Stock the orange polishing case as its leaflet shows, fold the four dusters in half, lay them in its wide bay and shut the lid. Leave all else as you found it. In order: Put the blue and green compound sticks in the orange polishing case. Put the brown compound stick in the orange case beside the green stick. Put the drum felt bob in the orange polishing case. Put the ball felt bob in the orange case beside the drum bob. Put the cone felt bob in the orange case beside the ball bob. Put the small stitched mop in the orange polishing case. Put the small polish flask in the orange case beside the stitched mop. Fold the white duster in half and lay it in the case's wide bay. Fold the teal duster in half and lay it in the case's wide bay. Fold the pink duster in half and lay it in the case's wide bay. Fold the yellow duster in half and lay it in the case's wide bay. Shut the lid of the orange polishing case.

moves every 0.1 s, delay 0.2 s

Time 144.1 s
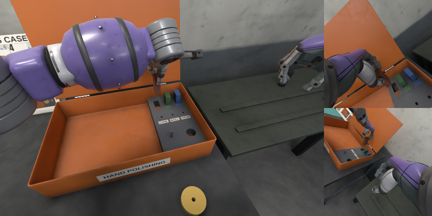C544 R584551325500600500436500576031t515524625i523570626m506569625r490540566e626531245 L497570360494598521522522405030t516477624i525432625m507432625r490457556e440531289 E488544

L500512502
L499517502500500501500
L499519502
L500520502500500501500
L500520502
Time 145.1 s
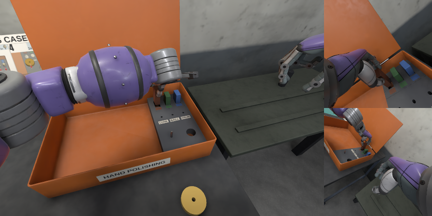C544 R584551325500600500436500576031t515524625i523570626m506569625r490540566e626531245 L497585362492598521522522405030t516477624i525432625m507432625r490457556e442539288 E488544

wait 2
L500500500
L500501500
L500503500
L500504500
L500505500
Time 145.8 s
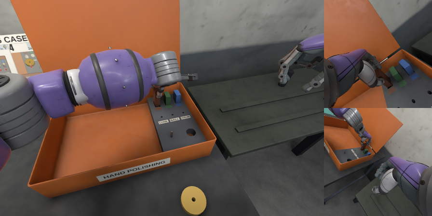C544 R584551325500600500436500576031t515524625i523570626m506569625r490540566e626531245 L497586362492597521522522405030t516477624i525432625m507432625r490457556e442539288 E488544

L500505500
L500504499
L500504499
L500505500
L500504500
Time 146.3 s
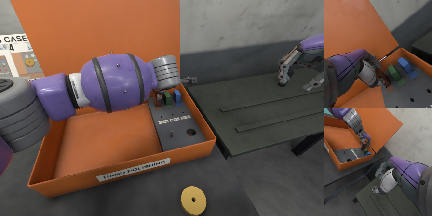C544 R584551325500600500436500576031t515524625i523570626m506569625r490540566e626531245 L497589362492597521522522405030t516477624i525432625m507432625r490457556e442541288 E488544

L500504500
L500504500
L500504500
L500504500
L500504500t501482496m499506498
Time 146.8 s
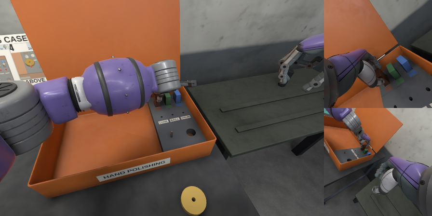C544 R584551325500600500436500576031t515524625i523570626m506569625r490540566e626531245 L497591362492597521522522405030t516477624i525432625m507432625r490457556e442542288 E488544

L500504500
L500504500
L500505500
L500505500
L499505500i498506498m501509497
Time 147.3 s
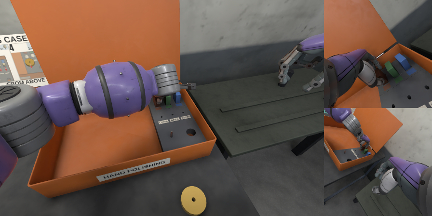C544 R584551325500600500436500576031t515524625i523570626m506569625r490540566e626531245 L497593362492598521522522405027t515476624i525436624m505430625r490457556e442544288 E488544

hold
L499500500
hold
hold
hold
hold
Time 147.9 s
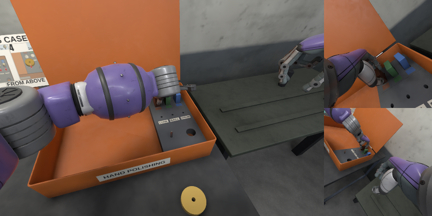C544 R584551325500600500436500576031t515524625i523570626m506569625r490540566e626531245 L497594362492598521521522405027t515475624i524436624m506430625r490457556e442544288 E488544

hold
Lt501491498i499503499m500505498
Lt500499500i500501500m500501500
L499500501t500501500i500499500m500499500
Lt500501500i500498500m500499500
Lt500502500i500497500m500498500
Lt501502500i500497500m500498500
Lt501503500i500496500m500497500
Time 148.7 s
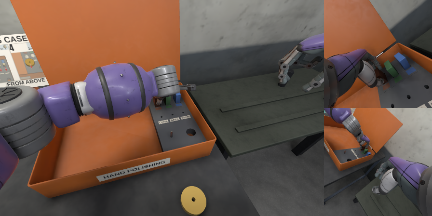C544 R584551325500600500436500576031t515524625i523570626m506569625r490540566e626531245 L497594362492598521522522405031t514477624i525435624m506428626r490457556e442544288 E488544

Li500496500m500498500
Lt500501500
L500500500i500499500m500498500
Li500501500
Lm500498500
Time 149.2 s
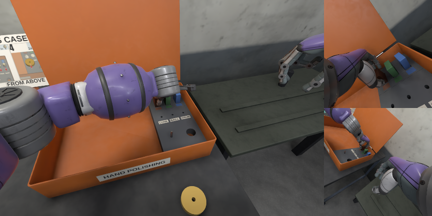C544 R584551325500600500436500576031t515524625i523570626m506569625r490540566e626531245 L497594362492597521522522405037t515480624i525430624m507427625r490457556e443544288 E488544

hold
Lm500497500
hold
L500499500
L500496500
L500492500
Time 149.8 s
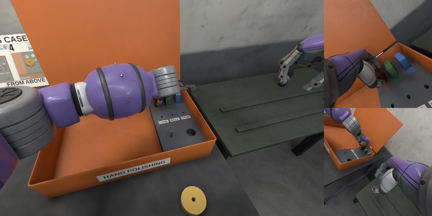C544 R584551325500600500436500576031t515524625i523570626m506569625r490540566e626531245 L497594362492597521522522405037t515480624i525431624m506426625r490457556e442544288 E488544

L500487499
L501483498
L501481498i499498501m500502500r500501504
L501479498i499497501r500501505
L501477497i499497501m500502500r500501505
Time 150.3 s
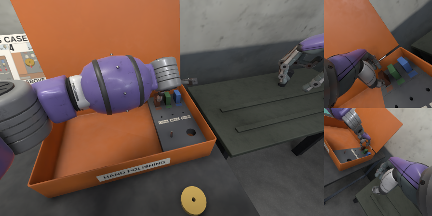C544 R584551325500600500436500576031t515524625i523570626m506569625r490540566e626531245 L497586362492597521522522405038t515480624i525430625m507424625r490458557e442541288 E488544

L501482497i500498500r500501505
L500490499r500501505
Li500499500
hold
hold
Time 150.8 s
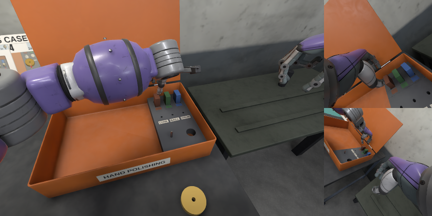C544 R584551325500600500436500576031t515524625i523570626m506569625r490540566e626531245 L497579361492597521522522405039t515480624i524427625m507426625r490459566e441537288 E488544

L494495492499501500500t500502500i500497500m500498500e489494498
L486490484498502499500e478491496
L479485479497503498500t500502500
L476483475495505498500
L475482473494505498500
L473483472494505498500
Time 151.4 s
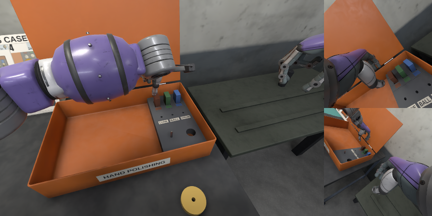C544 R584551325500600500436500576031t515524625i523570626m506569625r490540566e626531245 L491574353494598518518519403043t515482624i524424625m507424625r490459566e428534285 E488544

L472486471495506498500e463492481
L470489470496506499500e462492478
L469493470497506500500
L469496469497506500500
L469498469498506500500
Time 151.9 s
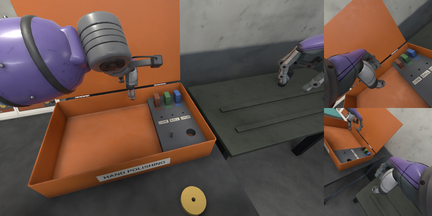C544 R584551325500600500436500576031t515524625i523570626m506569625r490540566e626531245 L476567337499599511508511401043t515482624i524424625m507424625r490459566e408531274 E488544

L468499469498506500500
L468499469497506500500e467497462
L468499469497506500500
L469499470498506500500
L468499469498507500500
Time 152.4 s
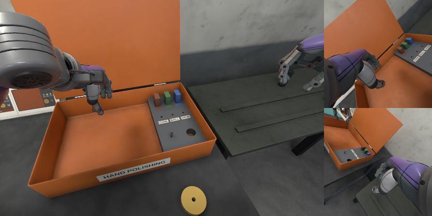C544 R584551325500600500436500576031t515524625i523570626m506569625r490540566e626531245 L459566320500600507497507400043t515482624i524424625m507424625r490459566e390531255 E488544

L468498469498507500500
L468499469498506500500
L469499470498506500500
L469499470498506500500
L468498470498506500500
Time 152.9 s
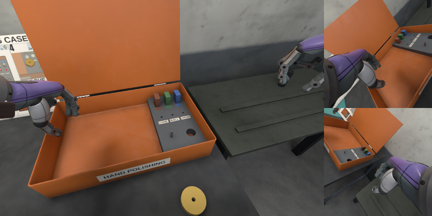C544 R584552325500600500436500576031t515524625i523570626m506569625r490540566e626531245 L441565303500600505485505401043t515482624i524424625m507424625r490459566e378530227 E488544

L468499469497506500500
L470500470498506500500
L470502469498506500500
L472506469498506500500e510497451
L472510468499507500500e514500452
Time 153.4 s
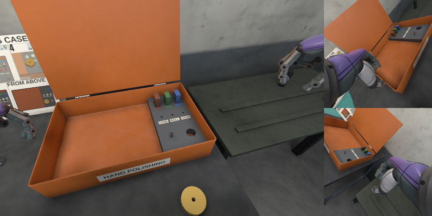C544 R584552325500600500436500576031t515524625i523570626m506569625r490540566e626531245 L424565286500600502473502404043t515482624i524424625m507424625r490459566e378527197 E488544

L475513468500507501500
L475516467500507501500
L476517466499507500500
L477517468499507500500
L478517469499507500500e518504472
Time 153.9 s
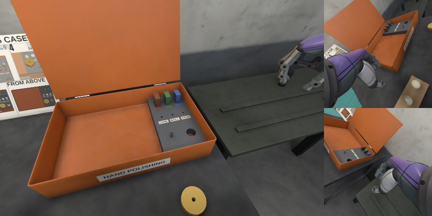C544 R584551325500600500436500576031t515524625i523570626m506569625r490540566e626531245 L409571268500600501461501408043t515482624i524424625m507424625r490459566e388526172 E488544

L479516471500507500500
L482513475500505501500
L485511479499504501500
L492506489
L497502497
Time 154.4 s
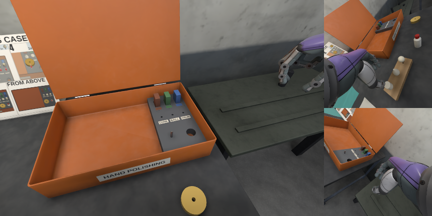C544 R584551325500600500436500576031t515524625i523570626m506569625r490540566e626531245 L398580253500600501451501413043t515482624i524424625m507424625r490459566e396528160 E488544

L499500500500500500500
hold
hold
L500505500t500497500i500503500m500503500
L500511500t500496500i500502500m500501500
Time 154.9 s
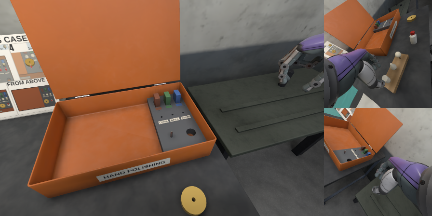C544 R584551325500600500436500576031t515524625i523570626m506569625r490540566e626531245 L397581251500600501450500414043t515482624i524424625m507424625r490459566e397528160 E488544

L499515500t500490498i499504499m500504499r500500498
L499517499t500498500i500501500m500501500r500501500
L499519499499500500500t500502500r500500501
L498518500t500504501
L499515500
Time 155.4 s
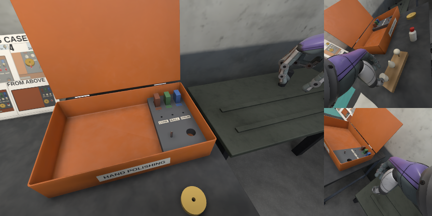C544 R584551325500600500436500576031t515524625i523570626m506569625r490540566e626531245 L397588251500600500450500414034t515476624i524427625m507427625r490460565e396528161 E488544

L500512500e499504501
L500507499
hold
hold
hold
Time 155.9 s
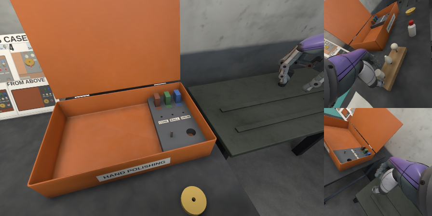C544 R584551325500600500436500576031t515524625i523570626m506569625r490540566e626531245 L396594250500600500450500414037t515479624i524427625m507427625r490459566e395529161 E488544

Lt500495500i500505500m500505500
hold
Lt500495500i500505500m500505500
Lt500496500i500505500m500505500
Lt500496500i500505500m500505500
Lt500496500i500505500m500505500
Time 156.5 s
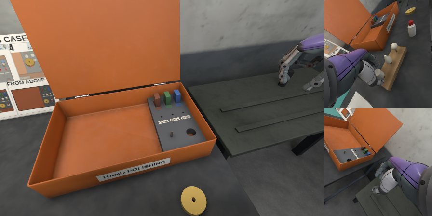C544 R584551325500600500436500576031t515524625i523570626m506569625r490540566e626531245 L396594250500600500450500414025t515473624i524433625m507433625r490459566e395528161 E488544

Lt500496500i500505500m500505500
Lt500501500i500505500m499500500
Lt500497499i499501499m500501499
Lt501491498i499502499m500503499r500500498
Lt501487497i499503499m500505499r500500497
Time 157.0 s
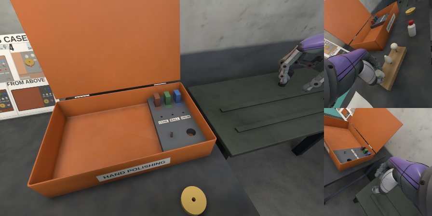C544 R584551325500600500436500576031t515524625i523570626m506569625r490540566e626531245 L396594250500600500450500414019t515472625i524439626m506437625r490459566e395528161 E488544

Lt501489497i499505499m500505498r500500497
Li499506498m500506497r500500497
Lr500500497
Lr500500497
Lm499505499r500500497
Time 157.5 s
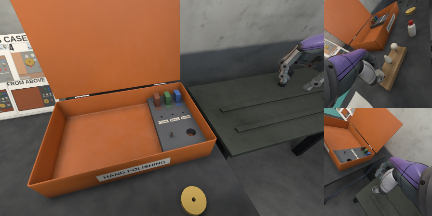C544 R584551325500600500436500576031t515524625i523570626m506569625r490540566e626531245 L396594250500600500450500414016t515469624i524439625m507438625r490459562e395528161 E488544

hold
L500499501r500499497
L500497501
L500494500
L500492499t500491498m500505498r500499499
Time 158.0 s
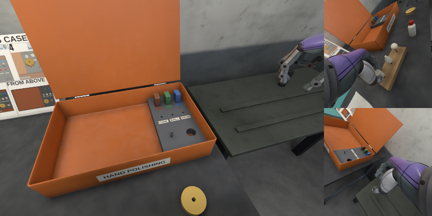C544 R584551325500600500436500576031t515524625i523570626m506569625r490540566e626531245 L396593251500600500450500414015t515469624i524439625m506439625r490459557e395528161 E488544

L500490500
L500490500
L500488500
L500487500
L500490500
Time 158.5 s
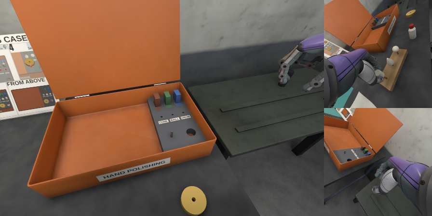C544 R584551325500600500436500576031t515524625i523570626m506569625r490540566e626531245 L396588251500600500450500414015t515469624i523439625m506439625r490458556e396528160 E488544

hold
L500499500
hold
hold
L502489503
L504478507500499500500
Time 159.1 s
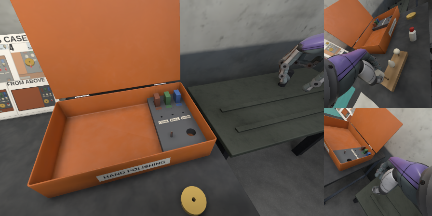C544 R584551325500600500436500576031t515524625i523570626m506569625r490540566e626531245 L396585251500600500450500414015t515469624i523439625m506439625r490458556e396527160 E488544

L507471511500498500500e495500506
L509469513500498500500e493501508
L513470517500497500500
L517475521500496500500t501489497r500499499
L522482526501495500500m500506497
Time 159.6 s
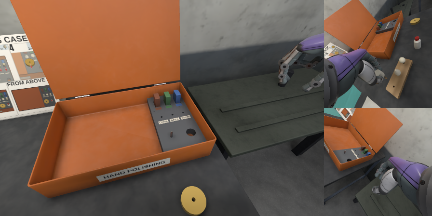C544 R584551325500600500436500576031t515524625i523570626m506569625r490540566e626531245 L401571257500600500453499412015t515469624i523439625m506439625r490458556e393527164 E488544

L526488530501494499500
L527493531500494499500t501488497
L529494533500494500500
L529495534501494500500
L529495533501494500500t501487496i499506498m500507497
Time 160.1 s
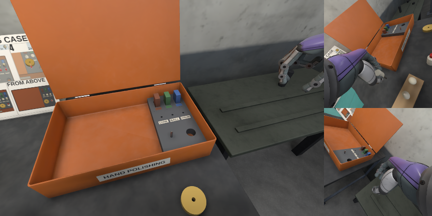C544 R584551325500600500436500576031t515524625i523570626m506569625r490540566e626531245 L414564273500600499463499407015t515469624i523439625m506439625r490457555e383525181 E488544

L530495533500493500500
L530496531500493500500
L532498529501494500500
L535499527501494500500e500506559
L536500526500494500500e505503560
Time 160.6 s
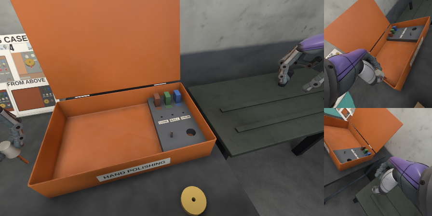C544 R584551325500600500436500576031t515524625i523570626m506569625r490540566e626531245 L431562290500600500474500403015t515469624i523439625m507439625r490457555e377529211 E488544

L536500525500494500500e509503558
L537501524501494499500e515502556
L538501523501494500500e520501556
L537501523500494500500e523500553
L538502524500494500500e527500551
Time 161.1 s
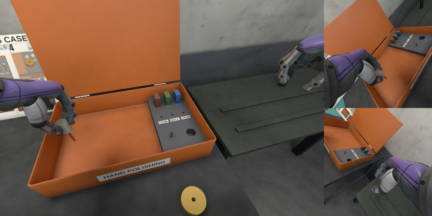C544 R584551325500600500436500576031t515524625i523570626m506569625r490540566e626531245 L451562304500600500485500401014t515469624i523439625m507439625r490457555e383530243 E488544

L537501523501494500500e530500546
L538501524501494500500e534498544
L537501524500494500500
L536501523500494500500
L536501523501494500500
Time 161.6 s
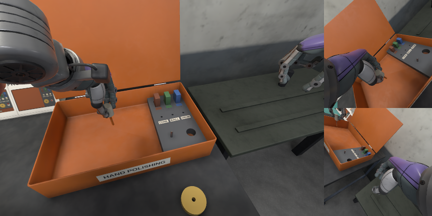C544 R584551325500600500436500576031t515524625i523570626m506569625r490540566e626531245 L472563317500600500497500400014t515469624i523439625m507439625r490457555e401529268 E488544

L538501524501494500500
L538501523500494500500e541495525
L537502523500494500500e540495521
L537502524501494500500e543497519
L536503523501494500500e541499515
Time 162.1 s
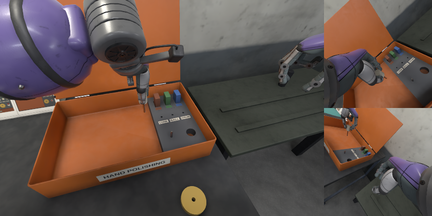C544 R584551325500600500436500576031t515524625i523570626m506569625r490540566e626531245 L493563330500600499509499400014t515469624i523439625m507439625r490457555e423528283 E488544

L535506523501495500500e541499512
L534510524501497500500
L532514523501498500500
L530519521e534502504
L525523519e529499502
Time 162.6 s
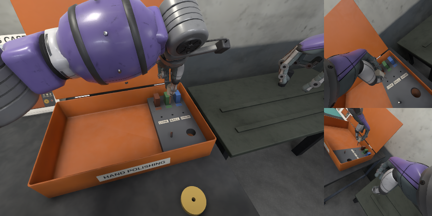C544 R584551325500600500436500576031t515524625i523570626m506569625r490540566e626531245 L512568342499600499517499401014t515469624i523439625m507439625r490457555e447529290 E488544

L520524516e523505500
L512524510e515511500
L506523506
L502513503i500505499m499508497
L500504500
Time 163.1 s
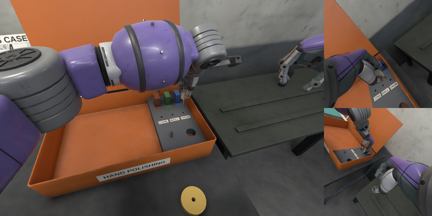C544 R584551325500600500436500576031t515524625i523570626m506569625r490540566e626531245 L522580349499600500517500402014t515469624i523439625m507439625r490457555e459532290 E488544

L500501499
hold
L500501500
L500505500500500498500
L500509501
